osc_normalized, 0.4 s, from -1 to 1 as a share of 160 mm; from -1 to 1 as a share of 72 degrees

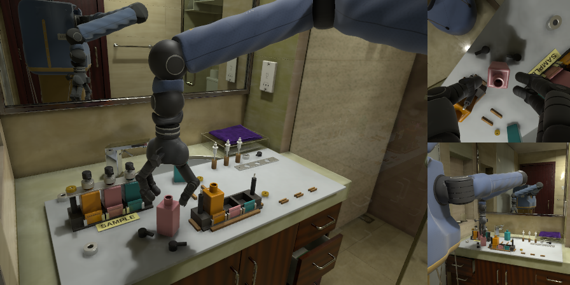R 733 -124 928, 0 0 -100, 86 50 0, 64, tips 0 -45 172, 15 42 172, -15 41 171. Base. Camera 192 242 1348, 67 -65 -37, -68 -73 6

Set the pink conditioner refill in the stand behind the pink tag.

[-0.001, -0.003, -0.196, -0.001, -0.005, -0.009, 0.33, 0.000, 0.027, -0.042, 0.000, -0.040, -0.062, 0.000, -0.043, -0.058, 0.000, 0.000, 0.000]
